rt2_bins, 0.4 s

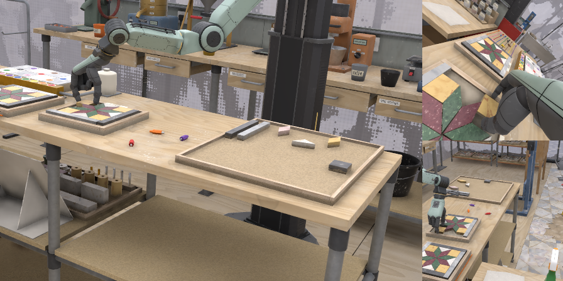R 720 -285 48, -3 8 -100, 29 -95 -9, 36, tips 19 19 149, 19 94 150, 8 53 88, -13 48 79. Base. Camera 1836 1290 535, -71 -63 -31, -68 73 8

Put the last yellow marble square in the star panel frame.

0 125 139 129 146 133 128 176 128 128 128 128 128 128 128 128 129 128 128 129 128 128 128
